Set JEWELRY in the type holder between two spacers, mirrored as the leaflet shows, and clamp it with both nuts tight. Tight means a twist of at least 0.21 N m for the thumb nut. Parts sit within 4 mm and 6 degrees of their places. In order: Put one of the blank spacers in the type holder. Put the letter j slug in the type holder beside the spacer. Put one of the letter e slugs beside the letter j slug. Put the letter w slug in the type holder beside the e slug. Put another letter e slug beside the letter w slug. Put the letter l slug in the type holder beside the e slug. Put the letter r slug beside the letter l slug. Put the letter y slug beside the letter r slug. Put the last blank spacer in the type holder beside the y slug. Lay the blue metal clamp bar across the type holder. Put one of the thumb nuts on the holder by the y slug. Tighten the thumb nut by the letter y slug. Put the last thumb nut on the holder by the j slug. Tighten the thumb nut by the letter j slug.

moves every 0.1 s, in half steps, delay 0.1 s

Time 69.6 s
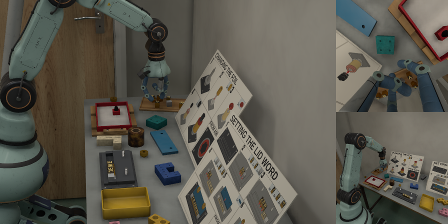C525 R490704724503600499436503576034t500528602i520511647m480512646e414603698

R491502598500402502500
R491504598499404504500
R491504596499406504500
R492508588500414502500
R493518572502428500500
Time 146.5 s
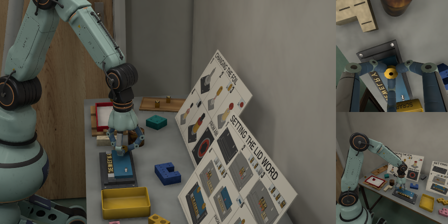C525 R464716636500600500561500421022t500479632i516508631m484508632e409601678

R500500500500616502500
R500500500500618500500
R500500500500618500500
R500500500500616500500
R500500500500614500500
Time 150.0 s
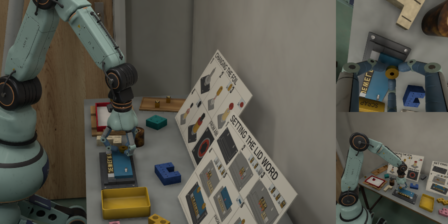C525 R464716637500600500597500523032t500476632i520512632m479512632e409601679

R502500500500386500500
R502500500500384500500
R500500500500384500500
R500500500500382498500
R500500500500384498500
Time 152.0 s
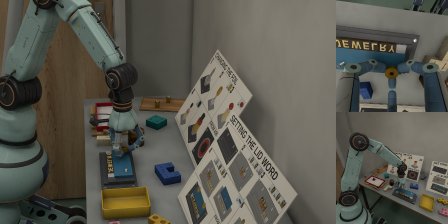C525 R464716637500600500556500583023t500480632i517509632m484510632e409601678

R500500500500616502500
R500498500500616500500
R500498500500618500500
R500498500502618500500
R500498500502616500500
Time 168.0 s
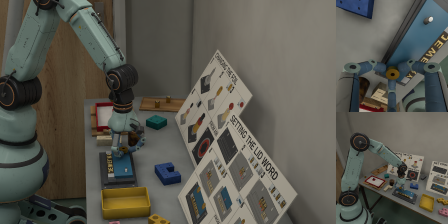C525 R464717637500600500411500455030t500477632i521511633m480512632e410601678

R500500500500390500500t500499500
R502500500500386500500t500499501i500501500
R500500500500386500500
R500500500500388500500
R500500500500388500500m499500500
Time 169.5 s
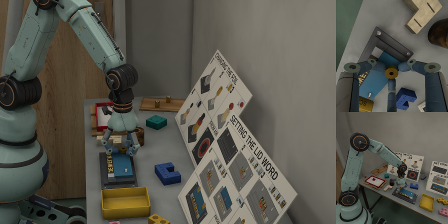C525 R464717637500600500590500543032t500476633i520512633m479512632e410601678

R500502500500388500500
R500502500500386500500
R500500500500388500500
R500498500500396500500
R500500500500436500500
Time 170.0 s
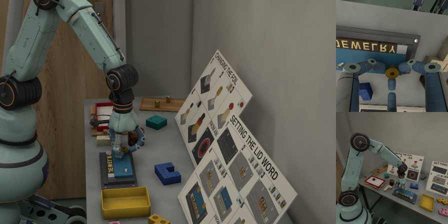C525 R464717637500600500508500600032t500476633i520512633m479512632e410601678

R500500500500478498500
hold
R498500500500500500500
hold
R500500500t500505500i496497500m504498501
R500500500500504500500
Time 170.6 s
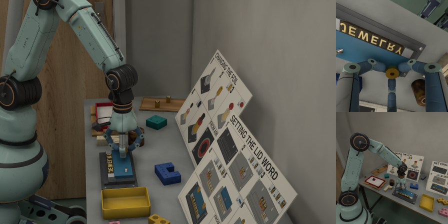C525 R464717637500600500497500600032t500476633i520512633m479512632e410601678

R500500500500514500500t500505500i495497500m504498500
R500500500500546500500t500499500i500500499m505497500
R502500500500582500500t500501498i496498497m504498497
R502500500500600502500t500507495i489495493m509494493
R500500500500606502500t500512492i483491488m514491488
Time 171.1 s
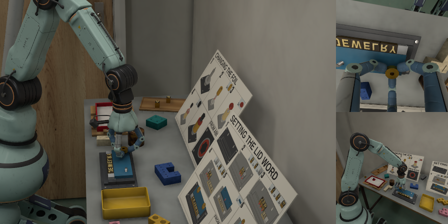C525 R464717637500600500550500586023t500480632i518509632m485510632e410601678

R500500500500608500500t500513492i482491487m515490488
R500498500500610500500t500512493i483491488
R500498500500610500500
R500498500500610500500i484491489
R500498500500610500500
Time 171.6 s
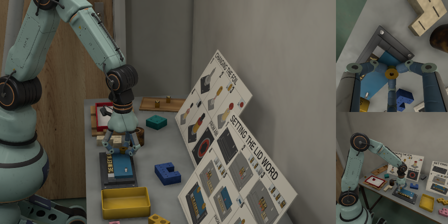C525 R464717637500600500599500510021t500481632i516509631m485509631e410601678

R500498500502608500500
R500498500502608500500
R500498500500608500500
R502498500500608500500
R502498500500610500500
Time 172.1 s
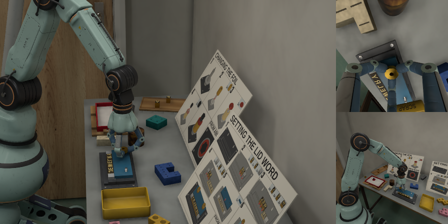C525 R464717637500600500558500419021t500481632i516509632m484509631e410601678

R502498500500610500500
R502498502500608502500
R502498500500608502500
R502498500500604500500
R502498500500580500500
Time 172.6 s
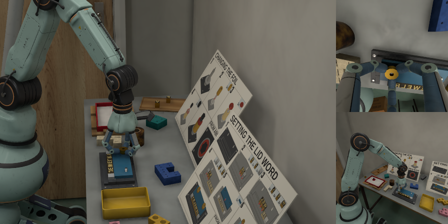C525 R464718637500600500460500409021t500481632i516509632m484509632e410601678

R502498500500554500500
R502498500500542500500
R502498500500540500500
R502498500500540500500
R504498501498540502500i485490489m515489489
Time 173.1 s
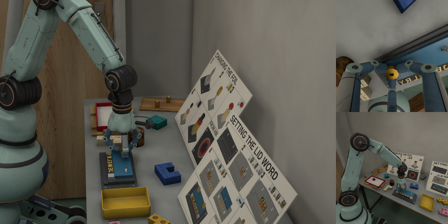C525 R464718637500600501420501440021t500481632i516509632m484509632e410601678

R504498501498540502500
R502498500500540500500
R502498500500540500500
R502498500500540500500
R504498501500538500500
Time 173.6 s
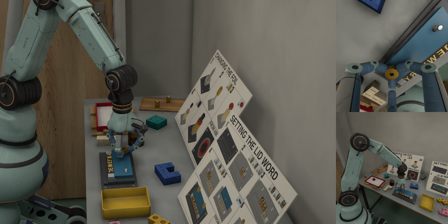C525 R464718637500600500402500478021t500481632i516509632m484509632e410601678

R504498501500538500500
R502498498500540500500
R502498498500540500500
R502498498500540500500
R502498498500540500500
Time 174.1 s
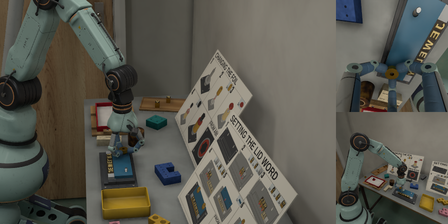C525 R464718637500600500401500515021t500481632i517508632m485510632e410601678

R502498498500540500500t500512492m513487488
R502498498500538500500
R502498498500524500500i482493488
hold
Ri482494488m512485488
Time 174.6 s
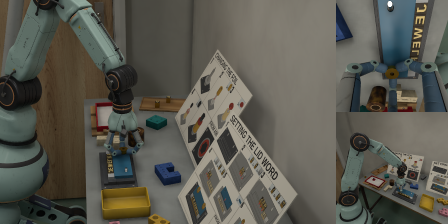C525 R464718637500600500408500540021t500481632i518507632m486511632e410601678

hold
Rt500509495i486495492m509488492
Rt500503499i495498498m503496498
R502492498t500499500i501500500m499500500
R502472498t500497500i502501500m497501500
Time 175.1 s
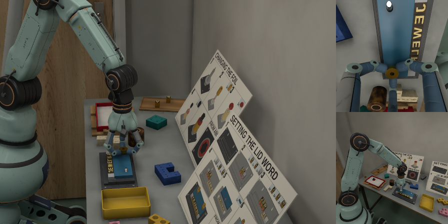C525 R464716637500600500408500540025t500480633i520508633m484512633e409601678

R501450504500494500500t500495500i503502499m496502499
R495438532500468500500t500491500i507506499m491503499
R488440563500436500500t500493500i505506500m492503500
R484460587500414500500
R483488596500404502500t500499500
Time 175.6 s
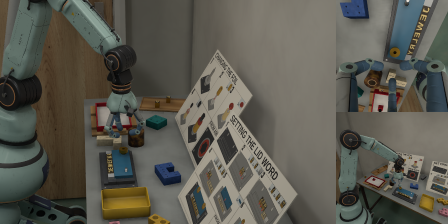C525 R462703649501600499400501499041t500471632i525513632m476515632e397596687

R484500601502398502500m499500500
R483502605502394500500i500501500
R484502603502396500500
R481500604502396500500
R481500604502396500500
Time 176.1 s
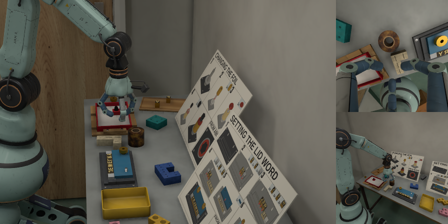C525 R458703677500600499445499416042t500471632i525515632m475515632e386594691

R482502602502396500500
R484502603504396501500
R483500605504396501500
R484500601502398500500
R483502605502394500500
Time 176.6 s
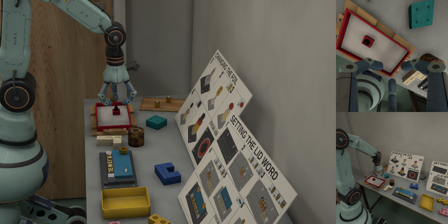C525 R453703708501600499549499413042t500471632i525515632m475515632e382593688

R483502605504396503500
R484502603504398503500
R481502604502396500500
R482500602502396500500
R482502600504396503500
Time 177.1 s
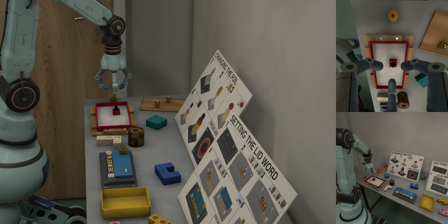C525 R449703733501600499599499483042t500471632i525515632m475515632e390594689

R484504601504400503500
R485510593502408500500
R487520579502420500500
R491538555502444500500
R495552532502470500500
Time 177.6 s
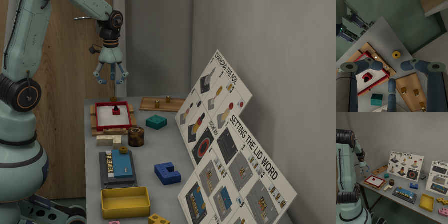C525 R445708755500600499582500557042t500471632i525515632m475515632e399597700

R498552512502488500500
R500542502
R500530500
R500520500
R500514500
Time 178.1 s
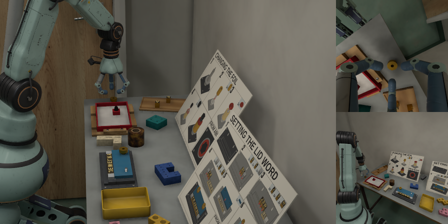C525 R445718757500600500579500561042t500471632i525515632m475515632e404600705

R500508500
R500504500
hold
hold
hold
R506512499
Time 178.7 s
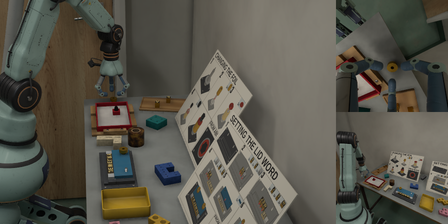C525 R445719757500600500579500561042t500471632i525515632m475515632e404600705

R511524498
R509526497
R502524498
R500518500
R500512500
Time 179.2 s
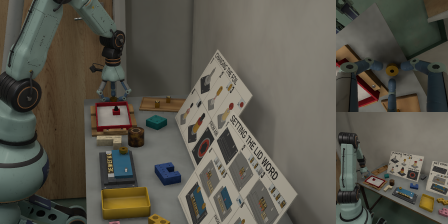C525 R447725757500600500579500562042t500471632i525515632m475515632e408602708

R500506500
hold
hold
Rt500506500i496498500m504497500
hold
Ri496497500
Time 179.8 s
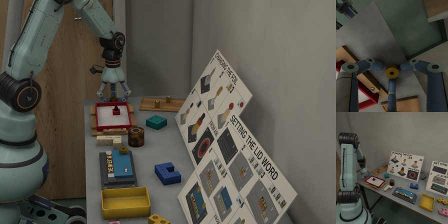C525 R447726757500600500579500561035t500475632i523513632m477513632e408602709

Rt500503500i496497500m504498500
Ri496497500m504498500
Rt500503500i496498500m504498500
Rt500503500i496498500m504498500
Rt500499500i500501500m504498500
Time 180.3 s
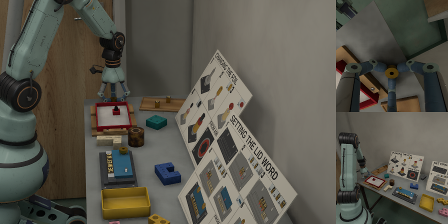C525 R447726757500600500579500561025t500479633i518510633m482510632e408602709

Rt500500499i498499499m501499499
R500502500t500503497i494496496m505497496
Rt500506497i491495495m507496495
hold
Ri493496496m506497497
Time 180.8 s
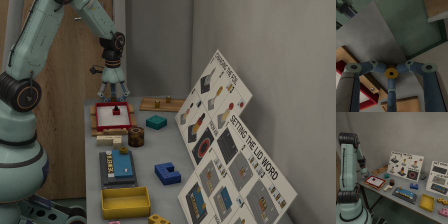C525 R447726757500600500579500561023t500480632i516510632m484509631e408602709

R500496500t500504498
R500494500
hold
hold
hold
R500474500
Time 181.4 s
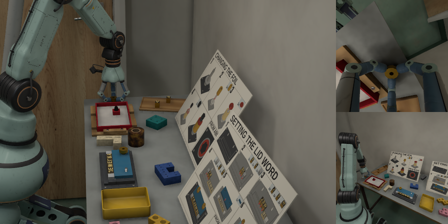C525 R447726757500600500579500561023t500480632i516510632m483509631e408602708

R500446500
R501416494500498500500
R503400480500494500500
R509422441500484502500m507497497
R516460401497472504500t500505497i492495495m508497496
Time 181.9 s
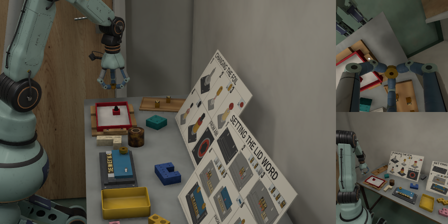C525 R447706753500600500577499564023t500480632i516510632m483509631e397597697

R519484380496468501500t500506497i491495495m509496495
R520496374496466501500t500507496i491494494m510496494
R521500370495464503500
R522502372495466503500
R522502372496466501500
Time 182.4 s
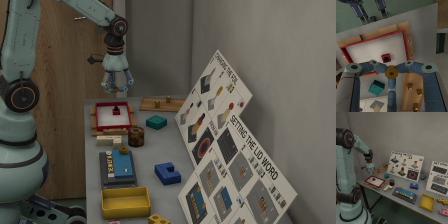C525 R452703720497600498553503585022t500480631i516509632m484509631e387594689

R521502370496466501500
R520500372496466501500
R520502372495464503500
R521502368493464503500
R521502368493466503500
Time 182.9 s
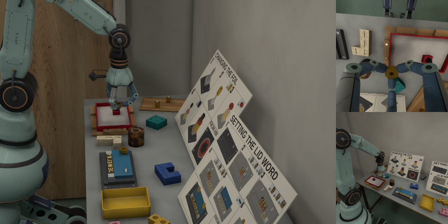C525 R458703681496600496519505598022t500480631i516509632m484509631e388594691

R520502372495466503500
R520502372495466503500
R521502370495466503500
R521502370495466503500
R520502372495466503500
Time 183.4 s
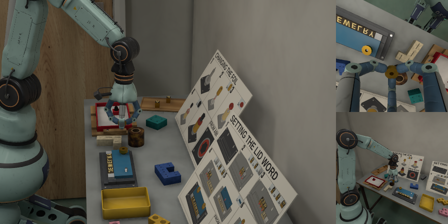C525 R463703649494600493490506599022t500480631i516509632m484509631e401597686

R519502378495466503500
R517502391497470504500t500506497i490495494m509495495
R515502407497476504500
R513504421495480503500
R510510439495484503500
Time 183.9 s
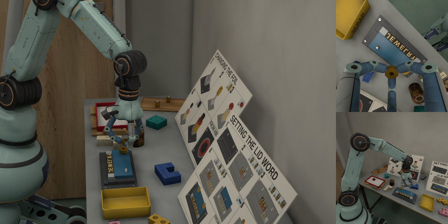C525 R467703620493599490464506593022t500480631i516510632m484509632e412603674

R505520454498488502500
R505528470500492500500t500505498i492495495m508497496
R502528486t500504498i494496496m506498497
R501524496
R500518500498500500500
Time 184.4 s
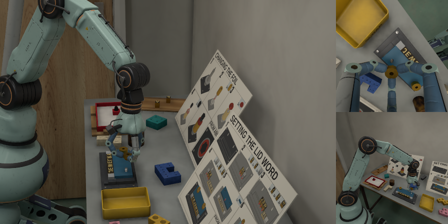C525 R468709611492599489456506590023t500480632i516510632m484509632e417606669

R500512500
R500508500
R500504500
hold
hold
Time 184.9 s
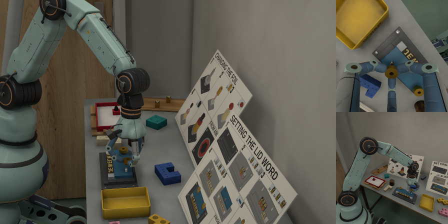C525 R468712611492599489456507590023t500480632i516510632m484509632e417606669

R500500500
R498504498
R497508495
R497510495
R498510498
R500508500
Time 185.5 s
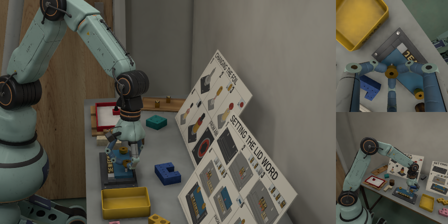C525 R468714610492599489456507590023t500480632i516510632m484509632e418607668

R500506500
R498504498
R497502495
R497502495
R498504498507500497500
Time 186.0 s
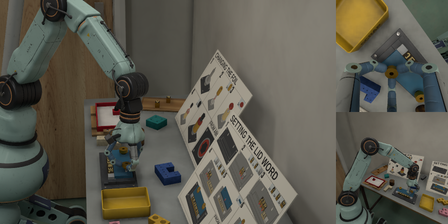C525 R467715609492599489456507590023t500480632i516510632m484509632e418607667

R498504498514500490500
R500504498516500488500
R500506500513500492500m507497496
R500506500507500495500t500505497i492495495m508496495
Rt500506497i491495495m509496495
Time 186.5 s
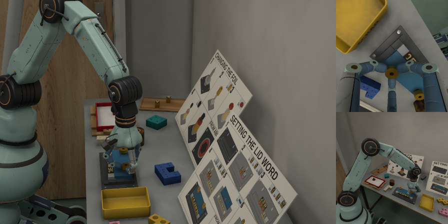C525 R467716610500600500456500590022t500480631i516510632m484509631e418608664

Ri490495494
hold
Ri490494494m510495495
R502502500500532500500t500506497m510495494
R502502500502578500500
R502502500502604500500i489494494
R502502500500612502500
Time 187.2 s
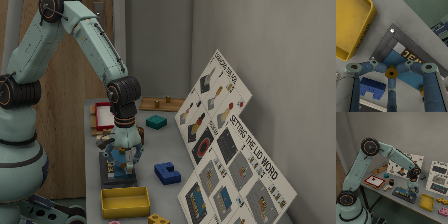C525 R467716610500600500494500600022t500480631i516510631m484510631e418608664

R502502498500614502500
R502502498500618500500
R500502498500616500500
R500502498502616500500
R500502498502616500500
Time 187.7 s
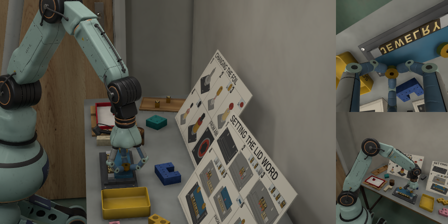C525 R468716609500600500586500551022t500480631i517510632m485510631e418608664

R500500498500616500500
R500500500500616500500
R500502500502616500500
R500500500502616500500
R500500500500618502500
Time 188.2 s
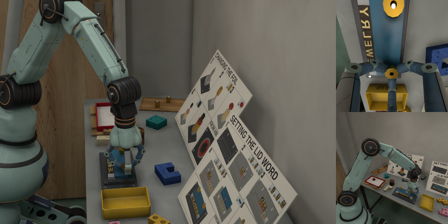C525 R468716609500600500584500446022t500480631i516510632m485510631e418608664

R500500500500616502500
R500500500500616500500
R500500500500616500500
R500500500500616500500
R500500502500616500500
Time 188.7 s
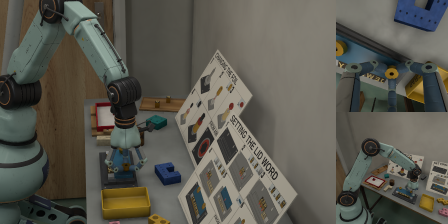C525 R467716609500600500489500401022t500480631i516510632m484509631e418608664

R500500502500618500500
R500500502500618500500
R500500502500618500500
R500500502502614500500
R502500502502616500500
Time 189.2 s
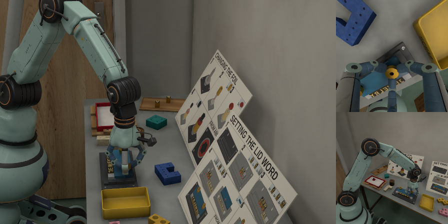C525 R467716610500600500403500477022t500480631i516510632m484510631e418608664

R502500502500618502500
R502500502500614502500
R502500500500580500500
R502500500500534500500i489496493m509494494
hold
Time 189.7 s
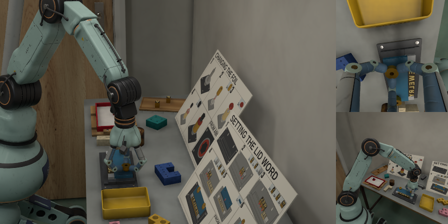C525 R467716610500600500416500554022t500480631i516510632m484510631e418608664

hold
R502500500500496500500i490495494m509495495
R502500500500486500500t500503499i495498498m504498498
R502500500500452500500t500499500i501500500m500501500
R502500502500416500500t500497500i502501500m498501500
